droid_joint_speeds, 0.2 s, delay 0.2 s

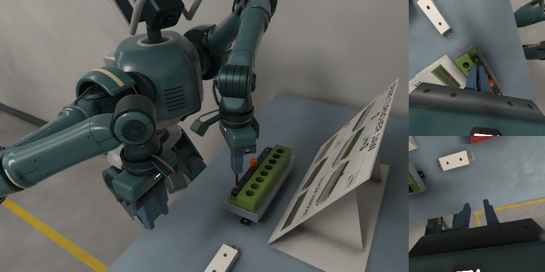R joints 98 87 -76 126 -76 108 -139, 311 -364 154, 0 0 -100, 1 -100 0, 30. L joints 130 -18 -115 73 -40 73 120, 370 -156 146, -1 2 -100, -72 69 2, 5. Torso joints 329. Base. Camera 629 -627 586, -49 68 -55, 83 55 -6

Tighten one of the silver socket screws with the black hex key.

[0.00, 0.00, 0.00, 0.00, 0.00, 0.00, 0.00, 0.73, -0.29, 0.11, 0.30, -0.01, -0.43, 0.20, -1.78, 1.00, 0.000, 0.000, 0.000, 0.00]
